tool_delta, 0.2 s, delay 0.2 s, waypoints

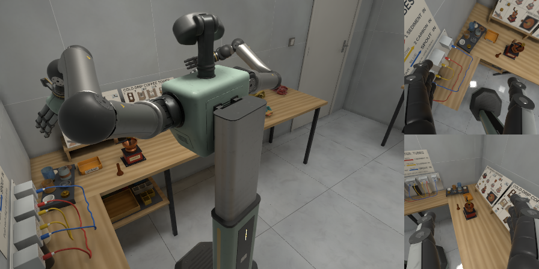R -83 429 1452, -92 34 -20, -23 -6 97, 126, tips 0 -75 145, 23 74 147, 0 74 147, -23 74 147. L -502 401 779, -43 83 36, 60 -4 80, 126, tips 0 76 145, 23 -74 147, 0 -74 147, -23 -74 147. Base. Camera 997, -2 52 85, 100 3 0

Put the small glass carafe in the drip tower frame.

R503495499 L497496497 B533476477
